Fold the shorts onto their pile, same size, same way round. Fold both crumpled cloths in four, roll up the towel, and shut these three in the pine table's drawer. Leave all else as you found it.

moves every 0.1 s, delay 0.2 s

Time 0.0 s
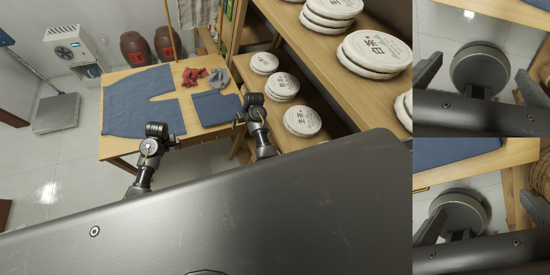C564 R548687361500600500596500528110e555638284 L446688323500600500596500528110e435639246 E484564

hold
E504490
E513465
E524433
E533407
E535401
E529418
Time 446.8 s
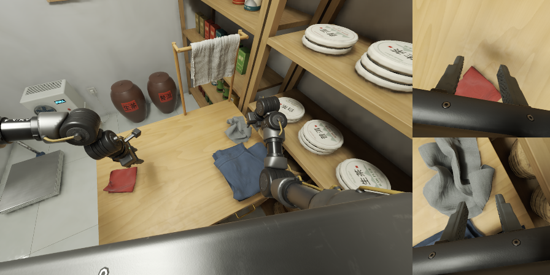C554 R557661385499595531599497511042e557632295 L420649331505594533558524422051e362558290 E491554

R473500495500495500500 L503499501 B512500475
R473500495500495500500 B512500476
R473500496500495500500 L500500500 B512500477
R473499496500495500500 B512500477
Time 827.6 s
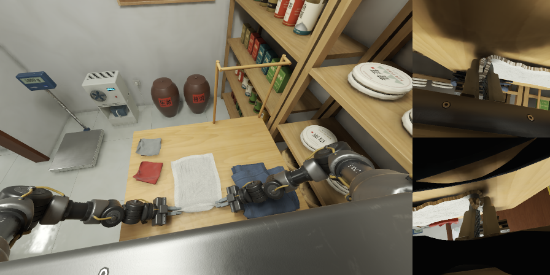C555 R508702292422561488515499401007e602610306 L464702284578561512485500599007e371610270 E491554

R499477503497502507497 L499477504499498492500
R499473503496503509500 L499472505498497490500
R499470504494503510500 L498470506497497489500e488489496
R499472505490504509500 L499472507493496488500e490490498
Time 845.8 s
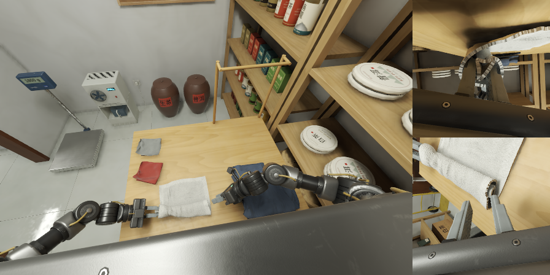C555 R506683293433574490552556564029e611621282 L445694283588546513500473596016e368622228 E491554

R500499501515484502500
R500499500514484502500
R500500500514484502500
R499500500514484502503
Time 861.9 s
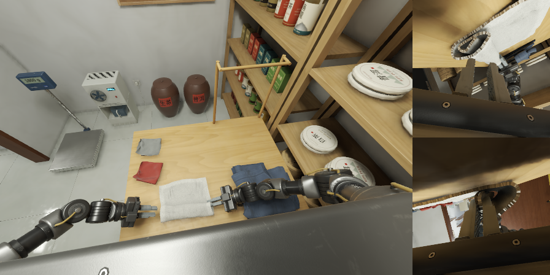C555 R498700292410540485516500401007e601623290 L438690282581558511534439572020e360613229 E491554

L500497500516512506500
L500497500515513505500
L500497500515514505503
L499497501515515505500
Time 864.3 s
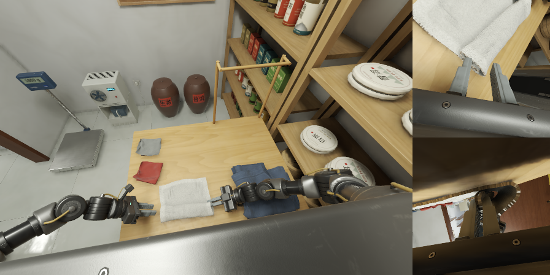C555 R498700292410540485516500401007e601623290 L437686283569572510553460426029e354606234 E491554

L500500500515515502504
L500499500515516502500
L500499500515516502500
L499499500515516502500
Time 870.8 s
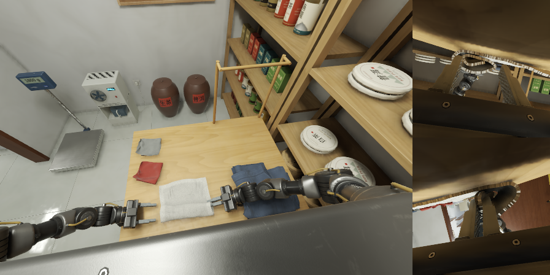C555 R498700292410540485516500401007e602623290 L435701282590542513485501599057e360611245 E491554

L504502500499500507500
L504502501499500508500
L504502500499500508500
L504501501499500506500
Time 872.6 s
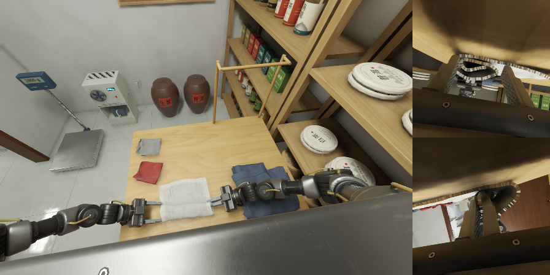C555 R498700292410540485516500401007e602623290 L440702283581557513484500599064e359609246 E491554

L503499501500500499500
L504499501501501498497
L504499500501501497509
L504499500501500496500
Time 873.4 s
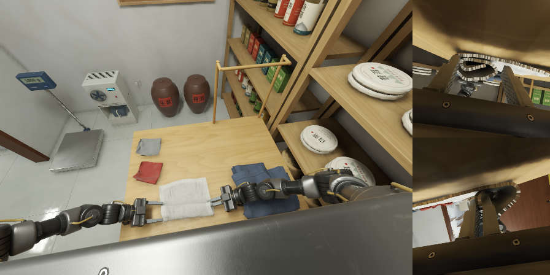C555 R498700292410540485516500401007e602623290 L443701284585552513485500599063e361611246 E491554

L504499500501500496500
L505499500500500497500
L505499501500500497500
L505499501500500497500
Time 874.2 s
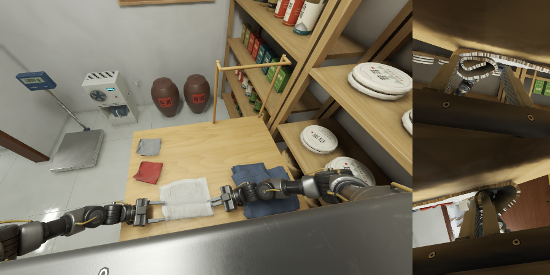C555 R498700292410540485516500401007e602623290 L446700284590542514485500599063e363614246 E491554

hold
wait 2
L500500500500500500495
hold
L500500499500500500492
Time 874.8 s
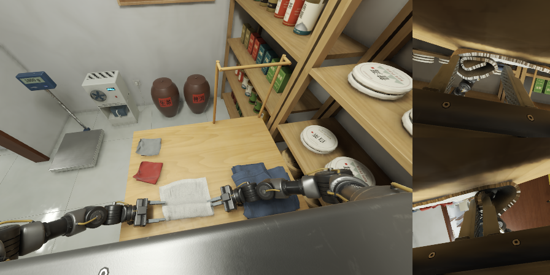C555 R498700292410540485516500401007e602623290 L446700284590541514485500599063e364614246 E491554

L501500499500500499492
L501501498500499499494
L501501498
L500501498500500500496
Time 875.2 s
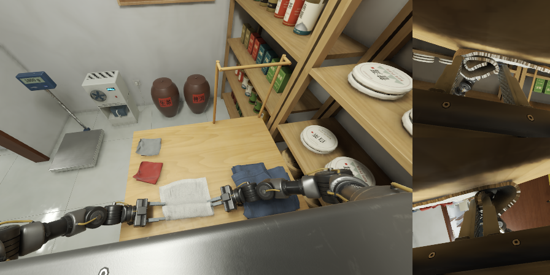C555 R498700292410540485516500401007e602623290 L446700284590540514485500599049e364614246 E491554

L500500498
L500500498500500500495
L500500498
L500500498500500499497
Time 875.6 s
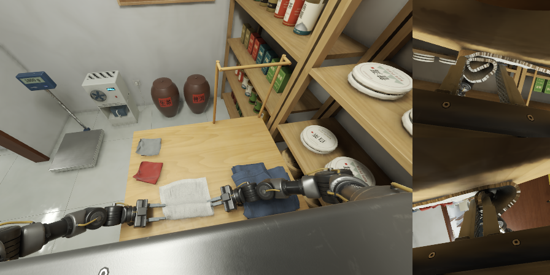C555 R498700292410540485516500401007e602623290 L446700283591540514485500599040e364615246 E491554

hold
L501501499500500499497
hold
L500500499
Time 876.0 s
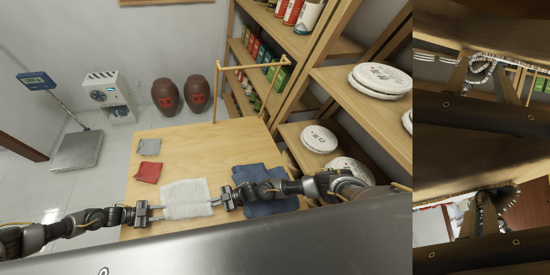C555 R498700292410540485516500401007e602623290 L446700283591539514485500599034e364615245 E491554

hold
hold
hold
hold
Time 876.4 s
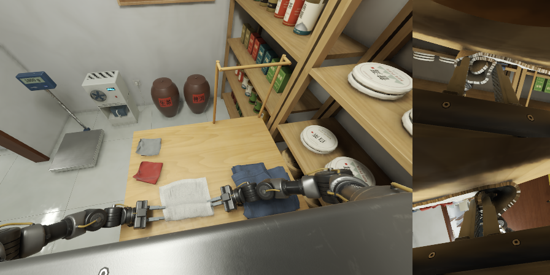C555 R498700292410540485516500401007e602623290 L446700282591539514485500599034e364615245 E491554

L501499500
L501498500500500499500
L501497500
L501497500501500499500
L502498500
L503499500
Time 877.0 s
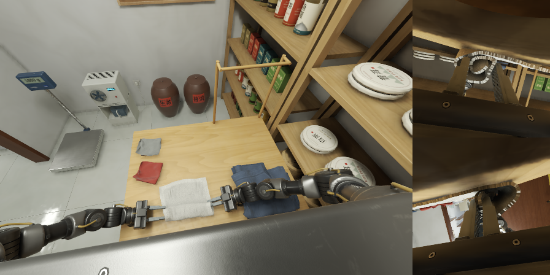C555 R498700292410540485516500401007e602623290 L447700282591538514485500599034e364615245 E491554

L504499500
L504499501
L504499501
hold
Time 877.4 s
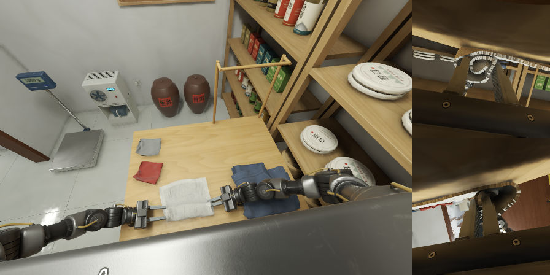C555 R498700292410540485516500401007e602623290 L448699282591538514485499599034e364615245 E491554

L502500500
L501500500
hold
hold
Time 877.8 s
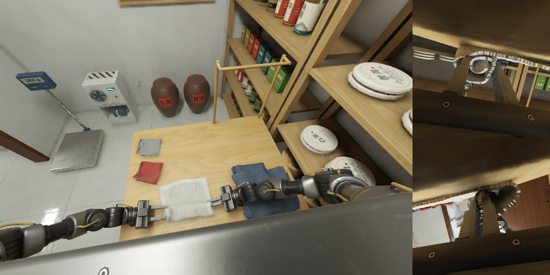C555 R498700292410540485516500401007e602623290 L449699283591538514485499599034e364615245 E491554

hold
L500500500500500500497
L500500500500500500508
hold
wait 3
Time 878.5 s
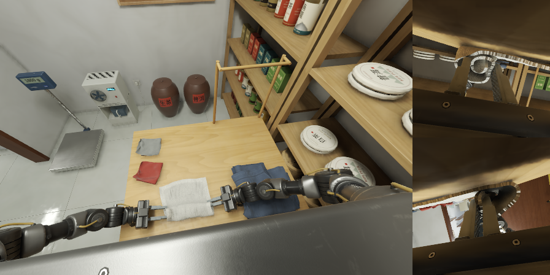C555 R498700292410540485516500401007e602623290 L449699283591538514485499599032e364615245 E491554

L500500500500500500497
L500500501
L500500501500500499492
hold
L500500501499500500495
hold
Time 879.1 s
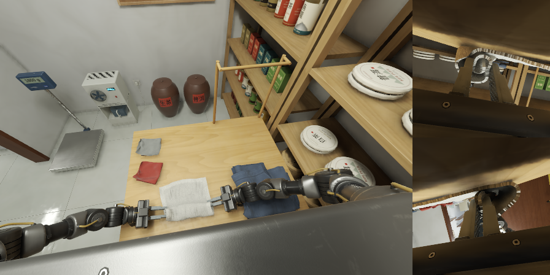C555 R498700292410540485516500401007e602623290 L449699283592538514485500599024e364615245 E491554

L500500502500500500497
hold
hold
hold
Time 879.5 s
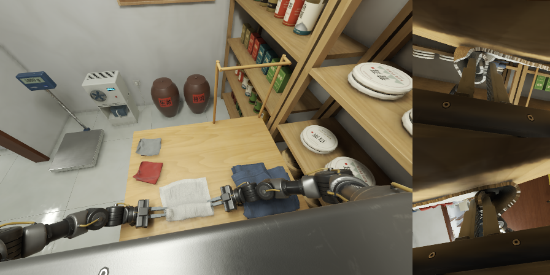C555 R498700292410540485516500401007e602623290 L448699283592538514485500599017e364615245 E491554

L500500500499500500497
L500500500499500500508
hold
hold
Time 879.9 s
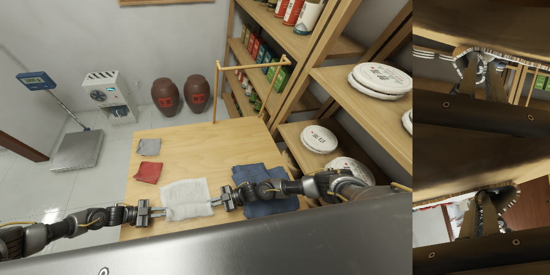C555 R498700292410540485516500401007e602623290 L448699283592537514485500599014e365616245 E491554

L500500500500501500494
hold
L500500500500500500494
L500500500500500500497
hold
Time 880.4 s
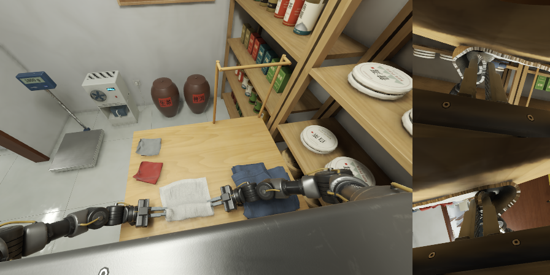C555 R498700292410540485516500401007e602623290 L448699284592537513485501599008e365615246 E491554

L500500500500500500497
hold
hold
R500496501499501502500 L499497500500500499500
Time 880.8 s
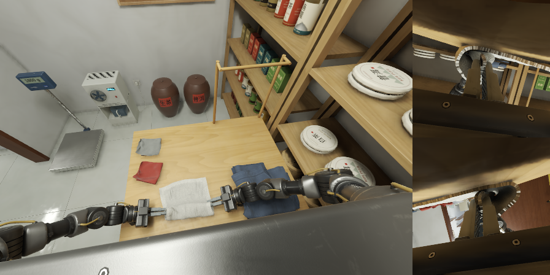C555 R498700292410540485516500401007e602623290 L448699284592537514485501599005e365615246 E491554

R500491501498501503500 L497493501499499498500
R500485502495502505500 L495486503497498495500
R500480502493503507500 L494482504495497493500
R499478503489504508500 L494480505492497491500
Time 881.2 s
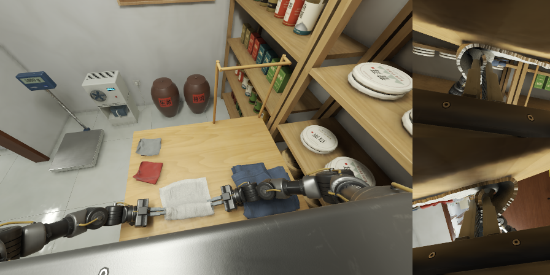C555 R498698292409538485515498401006e602623290 L448697284592536514484502599005e364615245 E491554

R499478504486504508500 L495480506488497491500
R499481505482504505500 L496482506485496491500
R499485504481504503500 L497485506483496492500
R499487504480504502500 L498487505482496492500
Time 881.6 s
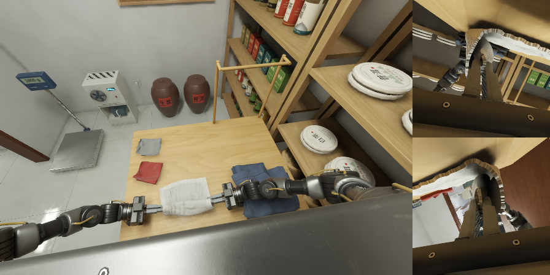C555 R497690294405527485511485402006e605622289 L446690286595527514481516597005e362613244 E491554

R499489504480504502500 L498488505481496493500
R499489505479504502500 L498489504481496493500
R499490505479504501500 L498490504481496493500
R499491505479504501500 L499491504481496492500
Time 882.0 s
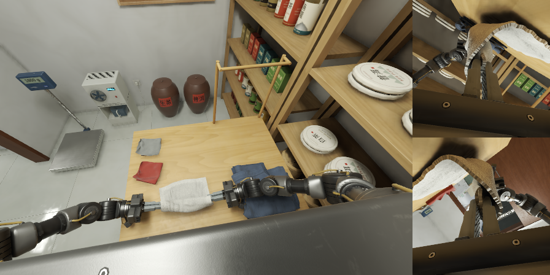C555 R497685296403520484506457410006e605622287 L445685288597520514479543588005e361613244 E491554

R499491506480504501500 L499491505481496492500
R499492505480504502500 L499492505481497493500
R499491505480504502500 L499492505481497493500
R499492505480503501500 L499492505481497494500
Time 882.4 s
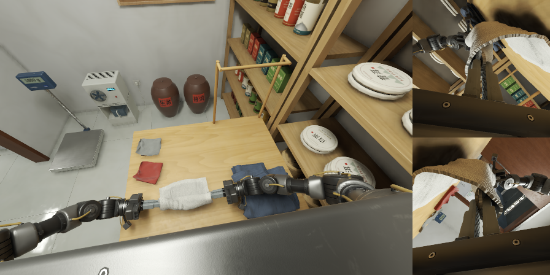C555 R497681297402515484503438422006e605623286 L444682289598515514480562576005e362613243 E491554

R499492505480502500500 L499492505481497494500
R499492505479502499500 L499492505480498495500
R499492505479502499500 L499493504480498495500
R500492505480501498500 L499492505480499495500
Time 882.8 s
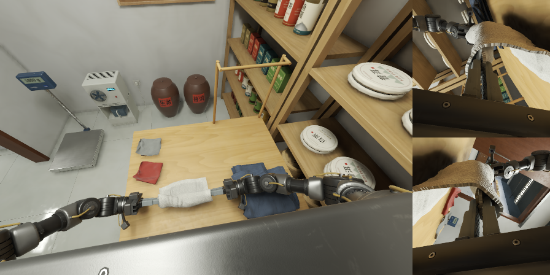C555 R496678300402509485501418443006e605624285 L444678292598510515483582554005e362614242 E491554

R500493505480501498500 L499492504480499495500
R500493505480501498500 L499492505480499496500
R499493505479501499500 L499493505480499496500
R499492505479501499500 L499493506480498496500
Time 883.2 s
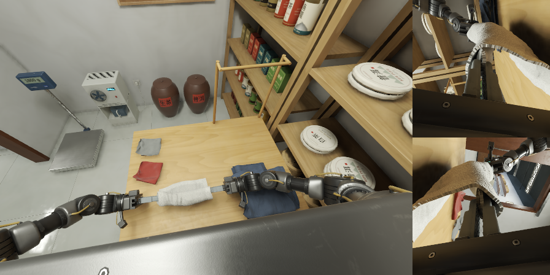C555 R496676301402508484498407464006e605624285 L443676293599508514488593534005e363614243 E491554

R500493505479501499500 L499493505480499495500
R500493505480501498500 L499493505480499495500
R500494505480501498500 L499494505480499495500
R499494505480501498500 L500494505480498496500
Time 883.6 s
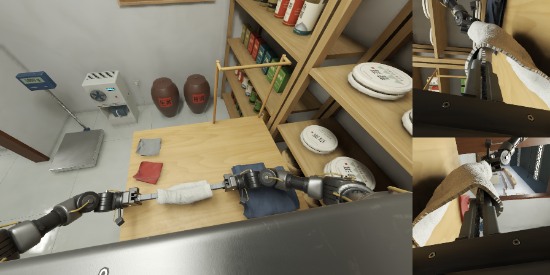C555 R496673303401505484496401490006e605624284 L443673295599506514493599508005e363615242 E491554

R500495505479501499500 L500494504480498496500
R499495504479501499500 L499495504480499496500
R499495504479501498500 L499495504480499495500
R499496504480501498500 L499496505480499495500
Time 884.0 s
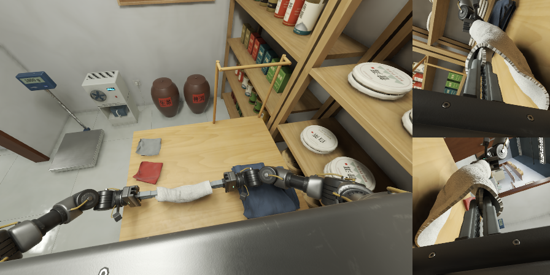C555 R496671305401503484494402516006e604625284 L443671297599504515499598482005e364615242 E491554

R500496505480501498500 L499496505480499496500
R500497504480501498500 L499497504480499496500
R500497505479501498500 L500497504480499496500
R499497504479500497500 L500497504480500496500
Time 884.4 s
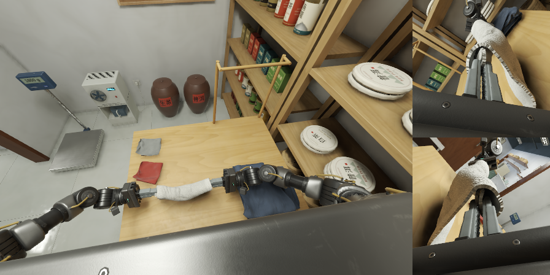C555 R495669307401502485492411545006e603626282 L442669299599502515505589455004e365617242 E491554

R499497504479500497500 L500497504480500497500
R499497504480500497500 L499497504480500497500
R500498504480500497500 L499498504480500497500
R500497504480500497500 L499497504480500497500
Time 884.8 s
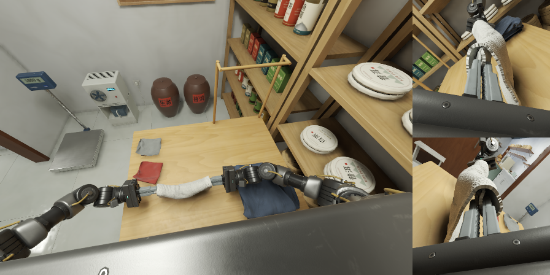C555 R495668308401501485489426567006e602627282 L442668300599501515509574433004e366618242 E491554

R500497504479500497500 L500497504480500497500
R499497503479500498500 L500498503480500497500
R499498503480500498500 L500498503480500496500
R499498503480500497500 L499498503480500496500
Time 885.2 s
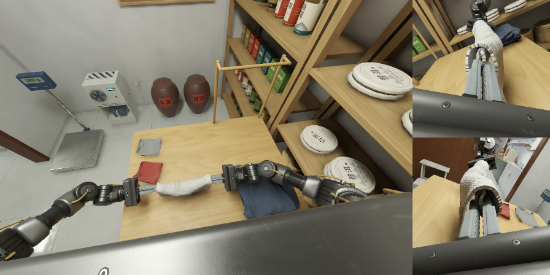C555 R495667310401501485487444582006e602627282 L442667302599502515512556418004e367618243 E491554

R500498504480500497500 L500498503479500496500
R500498503480500497500 L499498504480500497500
R500499503480501497500 L500498504480500497500
R499499503479501497500 L499498503480500497500
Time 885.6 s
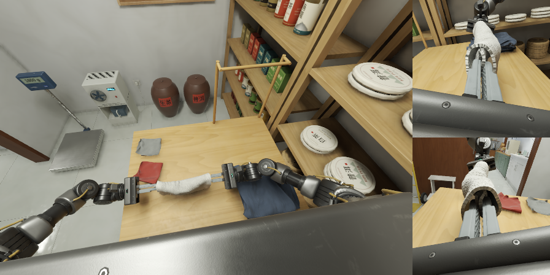C555 R495666311401500484485468593006e600628282 L442667303599500515514532406004e368619244 E491554

R499499503480500497500 L500499503480499497500
R499499503482500498500 L500500502482499497500
R500499503485500498500 L500500502485500497500
R500500502488500499500 L500500501489500498500
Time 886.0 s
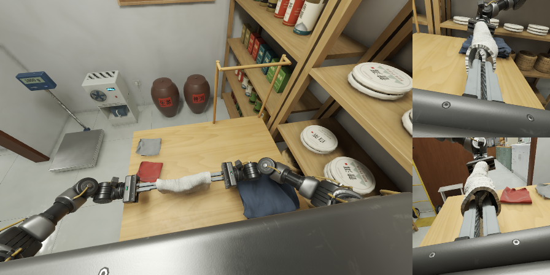C555 R494666312401500485485494599006e599629281 L442666304599501516515507401004e369620244 E491554

R500500501492500499500 L500499502492500499500
L500500501
R500499500498500500500
hold
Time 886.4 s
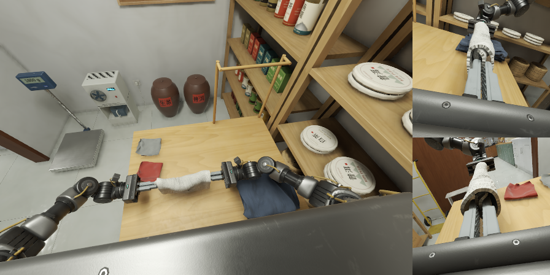C555 R494666313401500485485507599006e598630281 L442666305599500516516493401004e370621245 E491554

hold
hold
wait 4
R500500500497500499500 L500500500497500499500
R500500501495500499500 L500500501495500499500
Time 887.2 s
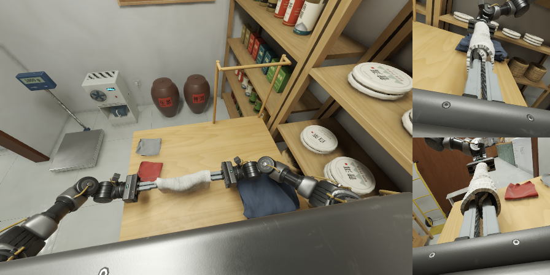C555 R494666313401499485485508599006e598630281 L441666305599500516515492401004e370621245 E491554

R500500501492500498500 L499500502491500499500
R500500502489500498500 L499500502489500499500
R499500503485500498500 L498500503485500498500
R499501504482500497500 L498500503482500497500
